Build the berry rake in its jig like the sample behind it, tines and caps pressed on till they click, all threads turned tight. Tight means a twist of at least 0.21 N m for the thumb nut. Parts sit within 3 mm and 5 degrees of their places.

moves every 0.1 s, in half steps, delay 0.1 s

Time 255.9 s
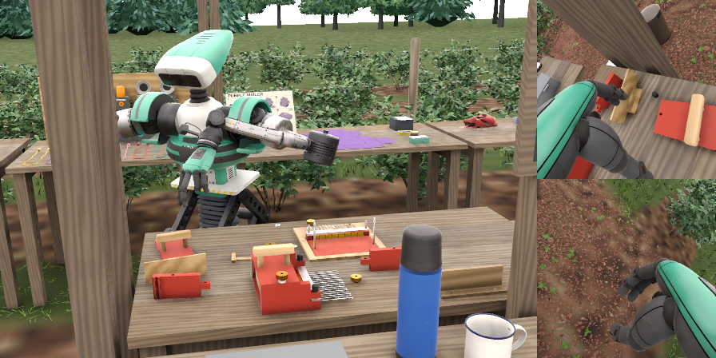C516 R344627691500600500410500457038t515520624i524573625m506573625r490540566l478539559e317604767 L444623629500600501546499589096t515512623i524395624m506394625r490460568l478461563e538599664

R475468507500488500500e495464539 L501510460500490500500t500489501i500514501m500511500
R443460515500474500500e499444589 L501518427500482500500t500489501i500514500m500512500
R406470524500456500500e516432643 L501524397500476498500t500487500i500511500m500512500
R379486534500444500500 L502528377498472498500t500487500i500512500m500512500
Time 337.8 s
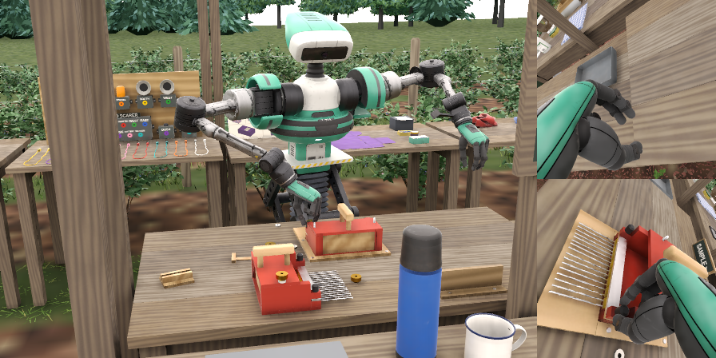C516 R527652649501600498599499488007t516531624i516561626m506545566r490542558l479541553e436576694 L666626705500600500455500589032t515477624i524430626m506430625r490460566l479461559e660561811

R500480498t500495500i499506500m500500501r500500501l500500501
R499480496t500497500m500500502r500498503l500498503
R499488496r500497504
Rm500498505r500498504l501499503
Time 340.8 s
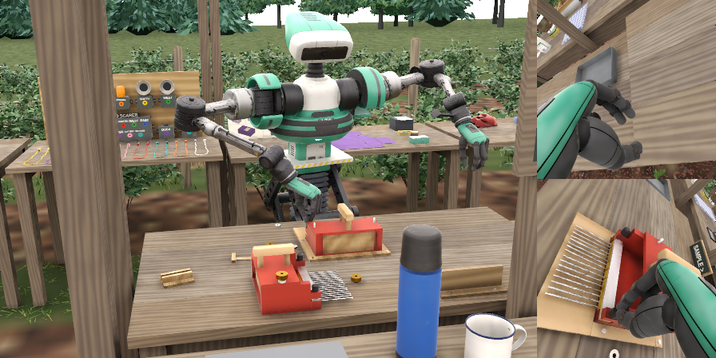C516 R527650649502600497599498488000t514539624i518550625m506544567r490541559l479541554e436576694 L666626705500600500455500589032t515477624i524430626m506430625r490460566l479461559e660561811

R494528501i500494498m500500503r500500503
R494528501l501499502
Ri500494498m500500502
Rt502508498
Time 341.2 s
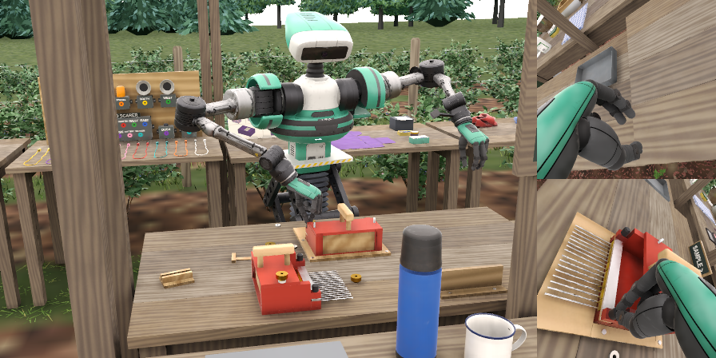C516 R527650649502600497599497488000t513539624i518549625m506544570r490541562l479539556e436576694 L666626705500600499455501589032t515477624i524430626m506430625r490460566l479461559e660561811

hold
hold
R498488500t502506499i500496499r500500501l500500501
R500452500500500500500t502497500i499506501m500500502r500500502
R504430498t502487501i498516501m500500503l500500502
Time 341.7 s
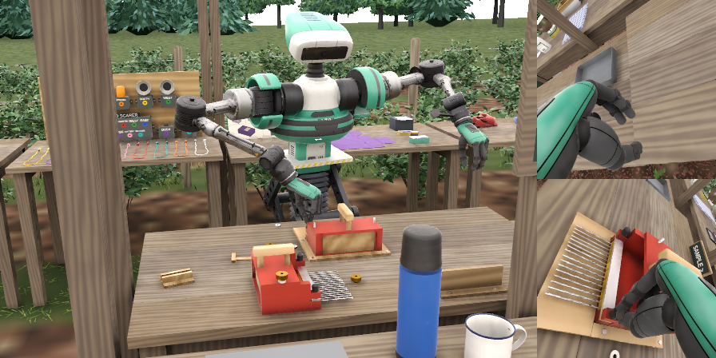C516 R527649649501600498599499488000t514539624i517550625m506544571r490541563l479539557e435575694 L666626705500600500455500589032t515477624i524430626m506430625r490460566l479461559e660561811

R500432502t501484500i497521500m500500503r499500502e489482511
R499458504i498517499l500500502
Rr500499501
Rt500498500r500499501
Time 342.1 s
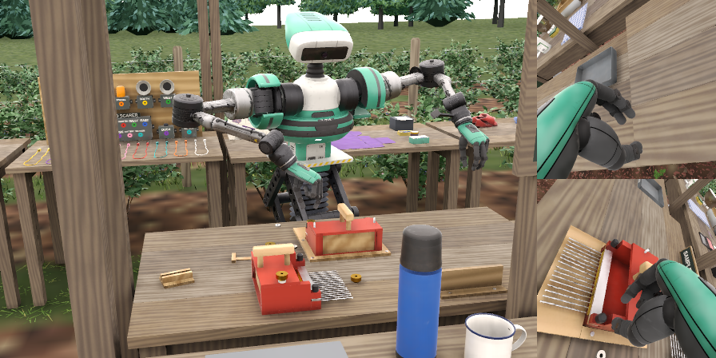C516 R527638649502600496599497488017t515524624i515569625m507544574r490541565l479539559e434573696 L666626705500600500455500589032t515477624i524430626m506430625r490460566l479461559e660561811

hold
hold
hold
hold
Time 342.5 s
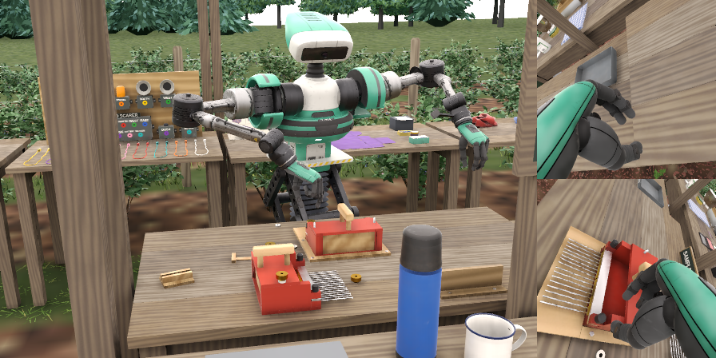C516 R527638649502600497599497488019t515523624i515570625m507544574r490540566l479539560e434573696 L666626705500600500455500589032t515477624i524430626m506430625r490460566l479461559e660561811

Rt500496501i500505501
Rt500486502i500517502
Rt500474500i500528500
Rt500470498i500529497
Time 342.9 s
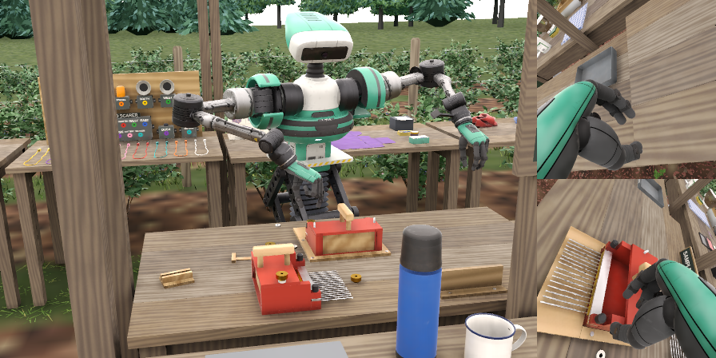C516 R527638649502600497599497488033t515515626i515581627m507544574r490540566l479539560e434573696 L666626705500600500455500589032t515477624i524430626m506430625r490460566l479461559e660561811

Rt500477497
hold
hold
hold
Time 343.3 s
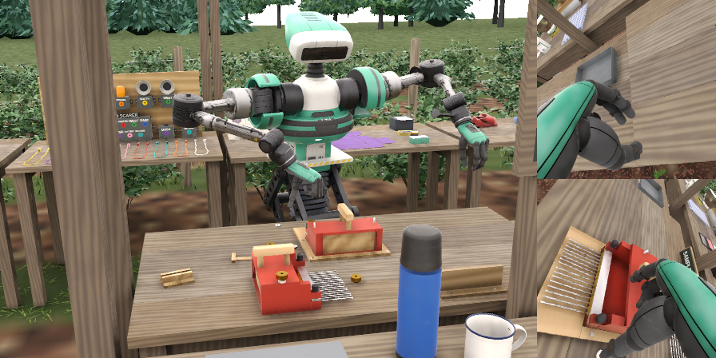C516 R527638649502600497599497488071t515488623i515605624m506544574r490540566l479539560e434573696 L666626705500600500455500589032t515477624i524430626m506430625r490460566l479461559e660561811

hold
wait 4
R497502506t500509502i500490502
R492506513500498500500t500515501i500484501
R484512520500496500500t500515500i500484497
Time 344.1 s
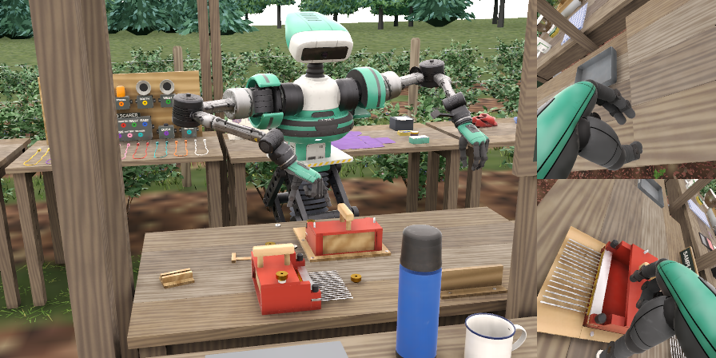C516 R527638649502600497599497488065t515492624i515600625m506544574r490540566l479539560e433573697 L666626705500600500455500589032t515477624i524430626m506430625r490460566l479461559e660561811

R481516525500494500500t500511496i500488491
R478518531502492502500t500509489i501489483
R474522536502492502500t501511483i501489486
R473524540502490502500t501509486i502490491
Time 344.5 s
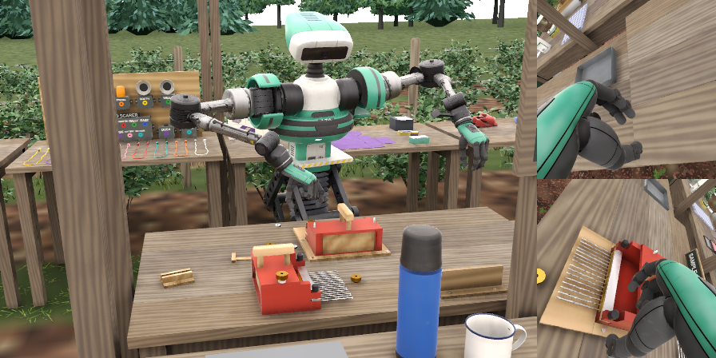C516 R523641655502600497600498493038t515509618i516580612m506544574r490540566l479539560e430575701 L666626705500600500455500589032t515477624i524430626m506430625r490460566l479461559e660561811

R469526542500490500500t501511492i501490498
R469526542500490502500t501511497i501495500
R469528542502490502500t500506499
R471528540502490502500t500506498i501494497m500500499r500500499l500500499
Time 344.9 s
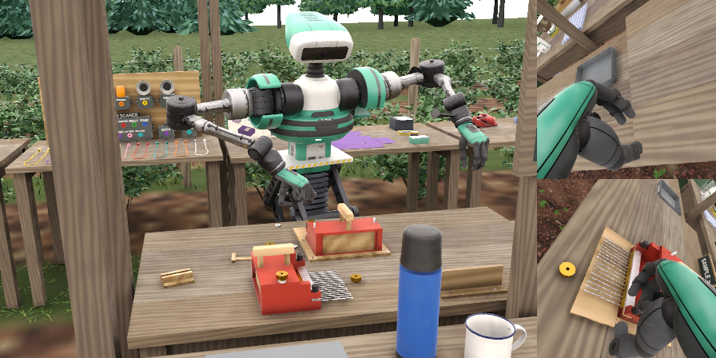C516 R517647663501600498600499499020t517522607i517570608m506544574r490540566l479539560e426577708 L666626705500600500455500589032t515477624i524430626m506430625r490460566l479461559e660561811

R471530542502490500500t500497500i500498500m499500500r500501500l501500500
R471530540500490502500t500500501r500501500
R471530542502490502500t500502500i500497500r501500500
R471530540502492502500t501515495i502487494m500500497r500500497l500500498
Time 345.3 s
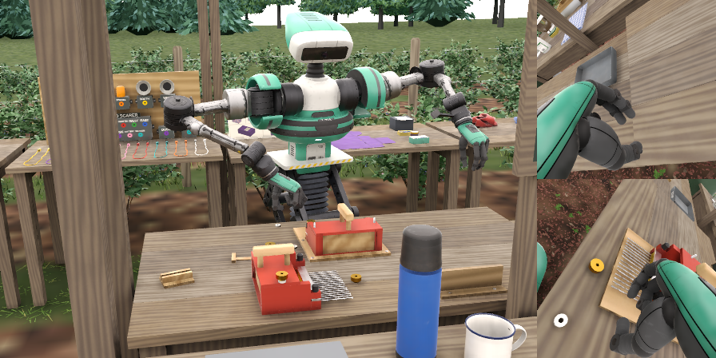C516 R511653671501600498600499506018t517523607i517568607m506544574r490541566l479539559e423578714 L666626705500600500455500589032t515477624i524430626m506430625r490460566l479461559e660561811

R473530540502492500500t500502499i500499500m501500500r500499500l499500500
R474532536500492500500t500498501i499505502l500500501
R476532533502492502500m500500502r500500502e495508523
R481530527502494502500
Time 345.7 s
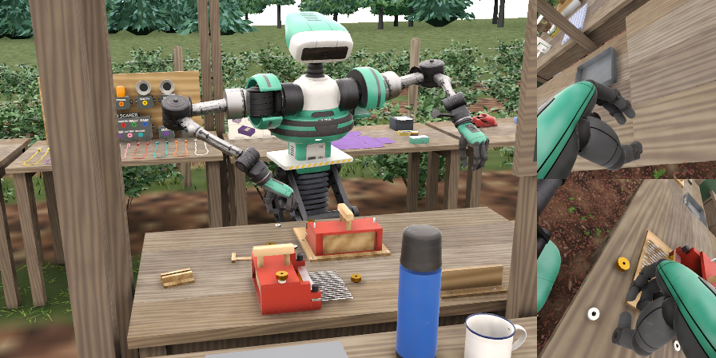C516 R506659679501600499599500512013t517527606i517566607m507544573r490540566l479539559e421579720 L666626705500600500455500589032t515477624i524430626m506430625r490460566l479461559e660561811

R486526518500496500500
R491524511
R497520504500498500500
hold
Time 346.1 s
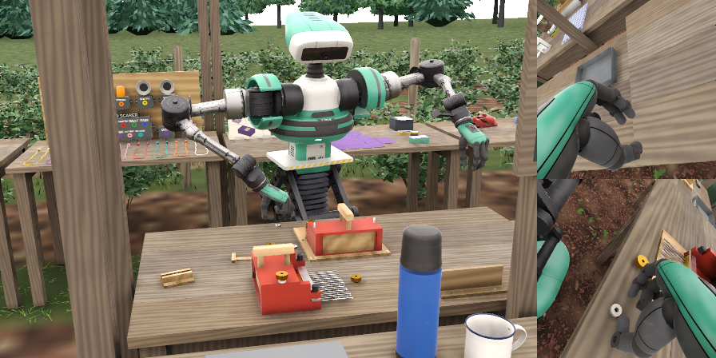C516 R503664683500600500599500514015t517526606i517568608m506543574r490540566l479539560e420579721 L666626705500600500455500589032t515477624i524430626m506430625r490460566l479461559e660561811

R500504500
hold
hold
hold
R500506500
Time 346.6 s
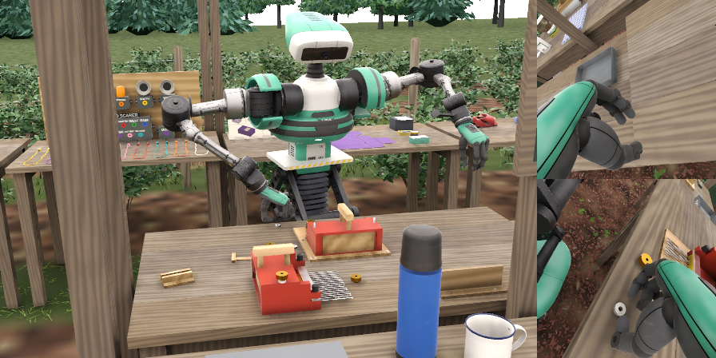C516 R503665683500600500599500515015t517526606i517568608m506543574r490540566l479539560e421579720 L666626705500600500455500589032t515477624i524430626m506430625r490460566l479461559e660561811

R502514500
R502520500
R500518500
R500512500
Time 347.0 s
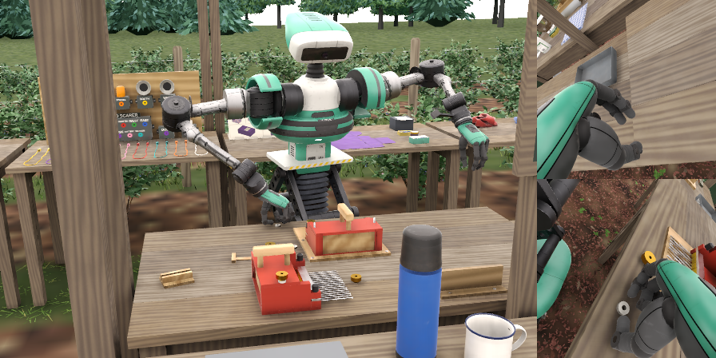C516 R503669683500600500599500515015t517526606i517568608m506543574r490540566l479539560e421579718 L666626705500600500455500589032t515477624i524430626m506430625r490460566l479461559e660561811

hold
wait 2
R500504500t501505500i501495500
R500508500
Ri500495500
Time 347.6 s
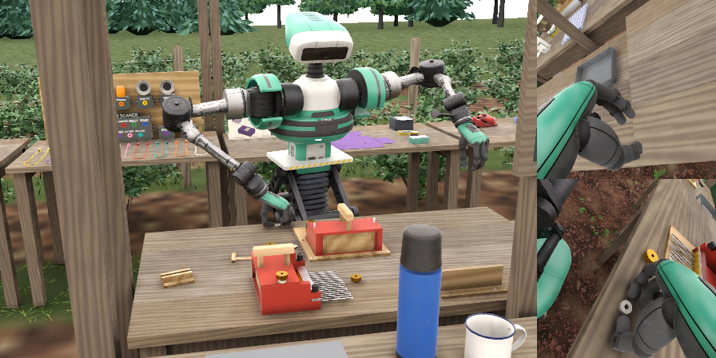C516 R504670683500600500599500515012t517528606i518566608m506543574r490540566l479539560e422579717 L666626705500600500455500589032t515477624i524430626m506430625r490460566l479461559e660561811

Rt500502500i500495500
hold
Rt500501500i501496501
Rt500502500i501496501
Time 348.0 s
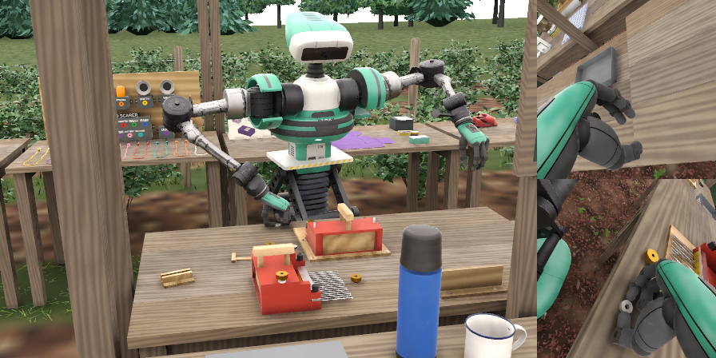C516 R504670683500600500599500515007t518531606i518561607m506543574r490540566l479539560e422579717 L666626705500600500455500589032t515477624i524430626m506430625r490460566l479461559e660561811

Rt500499500i500500501
Rt500501499i500499499m500500499r500500499l500500499
Rt500502498i500498498m500500497r500500497l500500497
Ri500498499l501500497
Rt500503499i500497499m500500497r500500497
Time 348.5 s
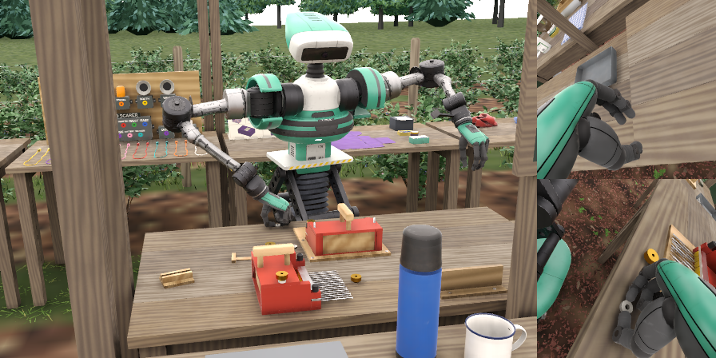C516 R504670683500600500599500515005t518532605i518561606m506543571r490540564l479539558e422579717 L666626705500600500455500589032t515477624i524430626m506430625r490460566l479461559e660561811

Rm500500497r500500497l501500497
Rm500500497r500500497
Rm500500497r500500497
Rm500500497r500500497l500500498
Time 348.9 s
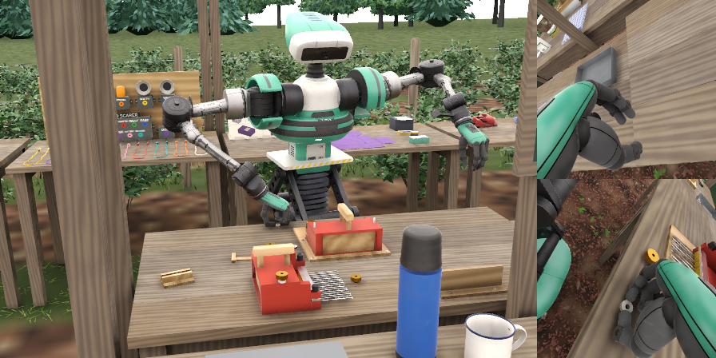C516 R504670683500600500599500515005t518532606i518561607m506543568r490540561l479539555e422579717 L666626705500600500455500589032t515477624i524430626m506430625r490460566l479461559e660561811

hold
hold
R505474489502502500500m500501498r499501499l500501499
R513446472502504500500
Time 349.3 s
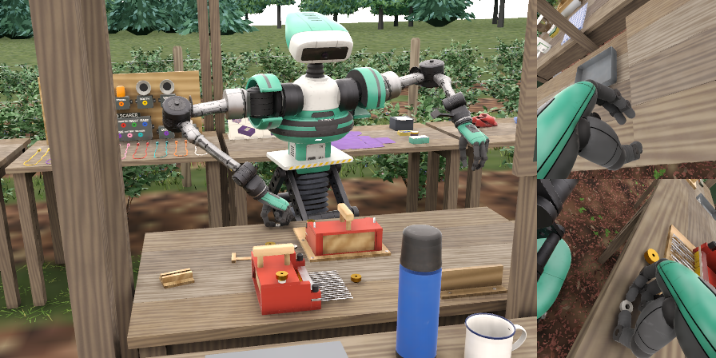C516 R504669682500600500599500514005t518533606i518561607m506544565r490540559l479540553e422579718 L666626705500600500455500589032t515477624i524430626m506430625r490460566l479461559e660561811

R530426438506508499500i500496499l500501499
R545428408510512501500r500502499l500501499
R554434386512514500500t500502499i501496499
R557440380512516500500t500503499
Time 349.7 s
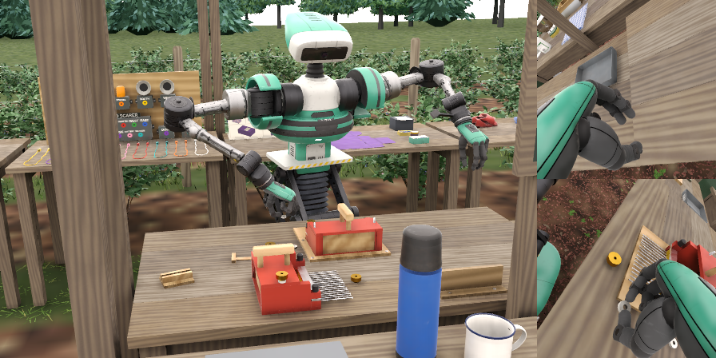C516 R511655666501600506600499507005t518533606i518560607m506545564r490542557l478541552e427578707 L666626705500600500455500589032t515477624i524430626m506430625r490460566l479461559e660561811

R559444379512516500500
R559444379512516500500
R557448380512516500500e584482415
R556458384512516500500e587484424
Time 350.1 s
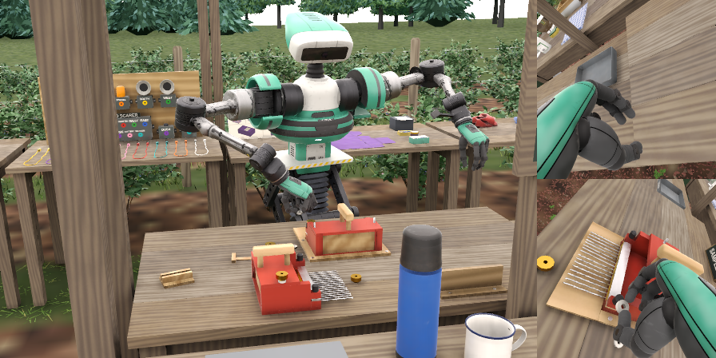C516 R523644642501599515600499496004t518533606i519560607m506545564r490542557l478541552e441575689 L666626705500600500455500589032t515477624i524430626m506430625r490460566l479461559e660561811

R543490410508514501500
R527524442504510501500
R511528472
hold
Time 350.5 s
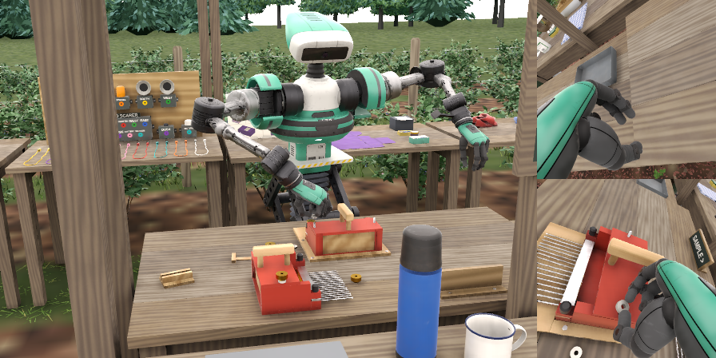C516 R530645629502598520599500489004t518533606i519560607m506545564r490542557l478541552e453575680 L666626705500600500455500589032t515477624i524430626m506430625r490460566l479461559e660561811

hold
Rt500502499i500497499m500500501r500500501l501500501
Rm500500502r500500502l501499502
R500500500496500501500m500499503r500499502
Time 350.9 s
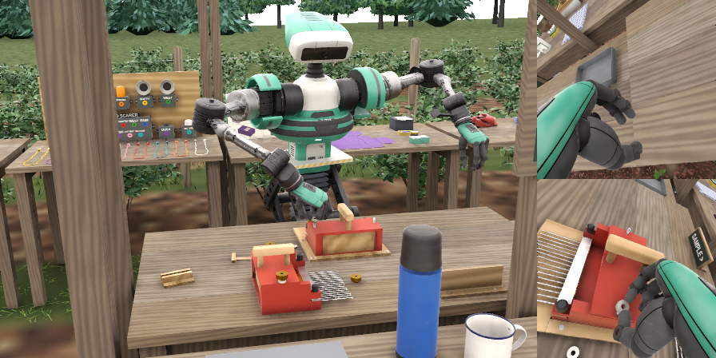C516 R529645629502598519599500489004t518533606i518560608m506544565r490542558l479541553e453575680 L666626705500600500455500589032t515477624i524430626m506430625r490460566l479461559e660561811

R500498500488500500500r500499502
R498498500482502500500
R498498500480502501500
R498500500484502500500
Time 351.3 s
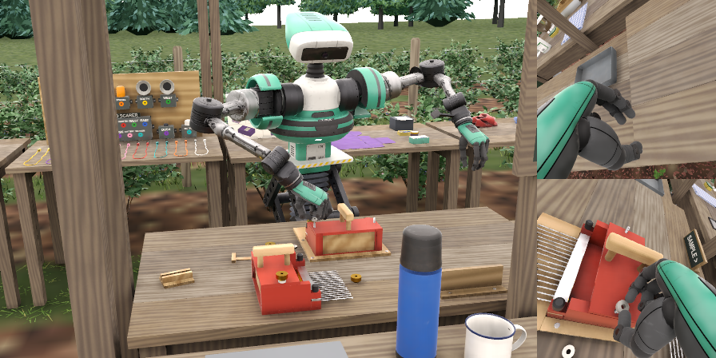C516 R529645628502600509599499488004t518533606i518560608m506543567r490541560l479540554e450575682 L666626705500600500455500589032t515477624i524430626m506430625r490460566l479461559e660561811

R500502500
R500506500
R500508500
R500510500
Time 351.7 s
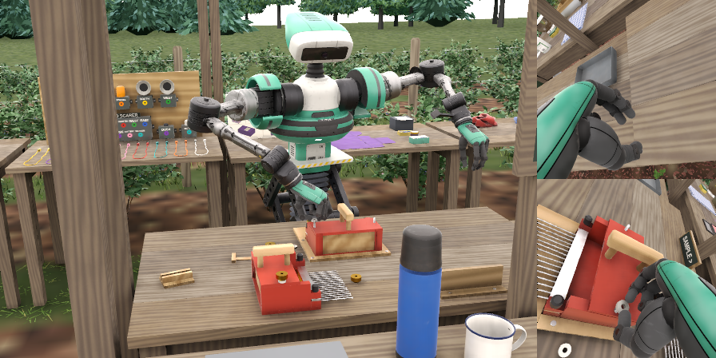C516 R529646628502600506599499488004t518533606i518560608m506543567r490541560l479540554e449575683 L666626705500600500455500589032t515477624i524430626m506430625r490460566l479461559e660561811

R500510500
R500508500
hold
hold
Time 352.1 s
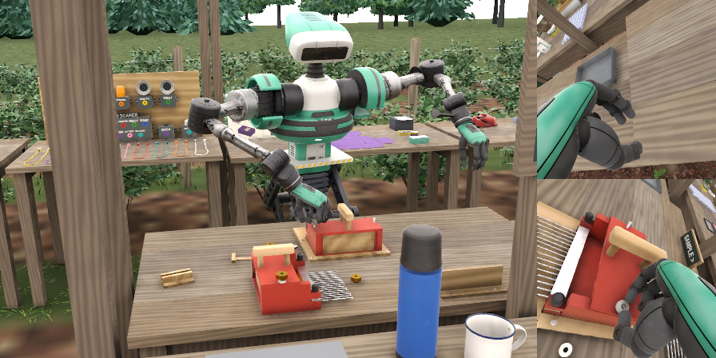C516 R529648628502600506599499488004t518533606i518560608m506543567r490541560l479540554e449575683 L666626705500600500455500589032t515477624i524430626m506430625r490460566l479461559e660561811

hold
R500506502
R500514502
R500516500
R500510500
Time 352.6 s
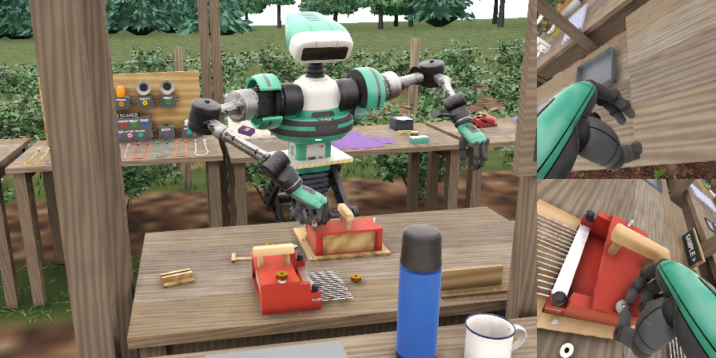C516 R529650628502600506599499488004t518533606i518560608m506543567r490541560l479540554e449576682 L666626705500600500455500589032t515477624i524430626m506430625r490460566l479461559e660561811

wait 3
R500500500t500501500i500499500
R500498500t501500500i500499500
Rt500499500i500501500
Rt500498500i500502500
R500494500t500497500i500503500
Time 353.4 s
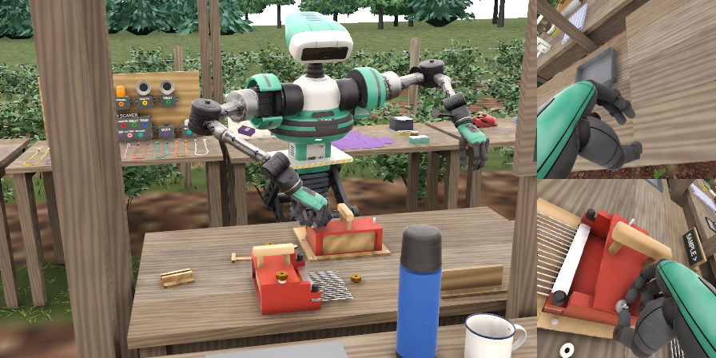C516 R529650628502600506599499488005t518532606i518560608m506543567r490541560l479540554e449576682 L666626705500600500455500589032t515477624i524430626m506430625r490460566l479461559e660561811

R500486500500502500500t499493501i499508500m500500503r500500502l500500502
R496470502500510500500i499508500m500500505r500499504e489480507
R491458507500522502500t499496500m500500505r500499505
R479462511499544504500m500500504r500499503l500500502
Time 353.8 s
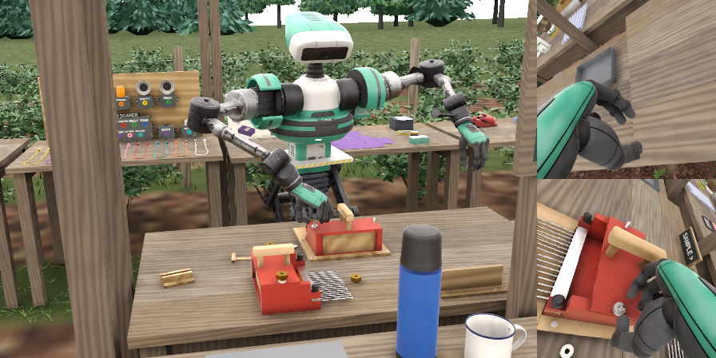C516 R529645629502600506598499481016t517525607i517569608m506543572r490540564l479540556e447573684 L666626705500600500455500589032t515477624i524430626m506430625r490460566l479461559e660561811

R472476518499566504500r500500502
R467490522497576504500l500500502
R469496524499578504500m500500501l500500502
R470502520499580504500
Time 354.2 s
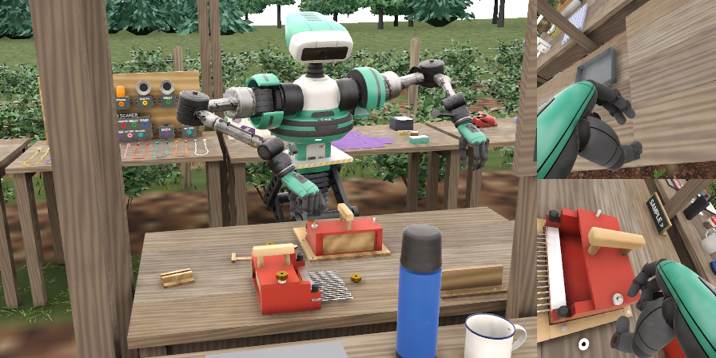C516 R522642633501600504579502438016t517525607i517569608m506543574r490540565l478540558e437570693 L666626705500600500455500589032t515477624i524430626m506430625r490460566l479461559e660561811

R470508518496582502500
R468520518494584503500l500499501
R466536518496582502500
R473570513498564502500
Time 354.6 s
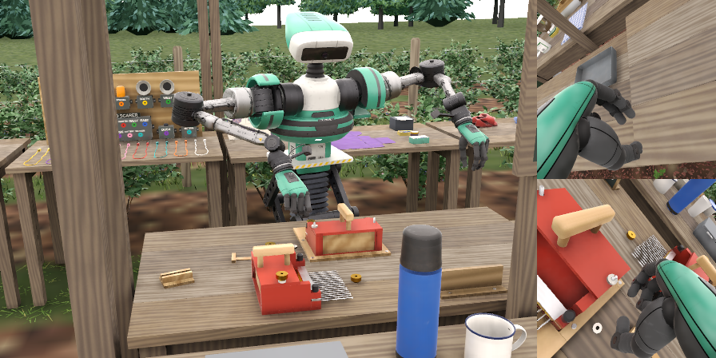C516 R516646637501600501534501406016t517525607i517569608m506543574r490540566l478539560e434573696 L666626705500600500455500589032t515477624i524430626m506430625r490460566l479461559e660561811

R483604508498544500500l501500500
R493610505498522500500
R496590502
R500550500500502500500
